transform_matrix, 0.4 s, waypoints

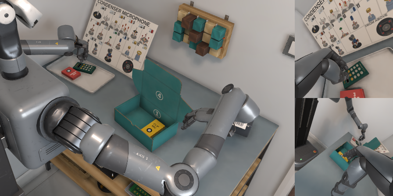R 512 -344 178, -2 10 -100, -15 98 10, 96, tips 17 -13 122, 29 105 124, 6 107 125, -18 107 121. L 584 417 76, 0 0 -100, -91 -41 0, 8, tips 17 -34 123, 24 -55 125, 6 -62 124, -13 -55 121. Camera -245 -700 1059, 58 47 -67, 67 -73 7
right matrix: -0.988 -0.154 -0.015 0.512 -0.155 0.983 0.098 -0.344 0.000 0.099 -0.995 0.178; gripper: 0.096; thumb: 0.017 -0.013 0.122; index: 0.029 0.105 0.124; middle: 0.006 0.107 0.125; ring: -0.018 0.107 0.121
left matrix: 0.406 -0.914 -0.002 0.584 -0.914 -0.406 0.002 0.417 -0.003 0.001 -1.000 0.076; gripper: 0.008; thumb: 0.017 -0.034 0.123; index: 0.024 -0.055 0.125; middle: 0.006 -0.062 0.124; ring: -0.013 -0.055 0.121

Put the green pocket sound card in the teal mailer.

right index: 0.029 0.106 0.124; ring: -0.018 0.107 0.122
left matrix: 0.406 -0.914 -0.002 0.584 -0.914 -0.406 0.002 0.418 -0.003 0.001 -1.000 0.076; gripper: 0.000; thumb: 0.017 -0.040 0.123; index: 0.023 -0.052 0.125; middle: 0.006 -0.054 0.124; ring: -0.013 -0.052 0.121
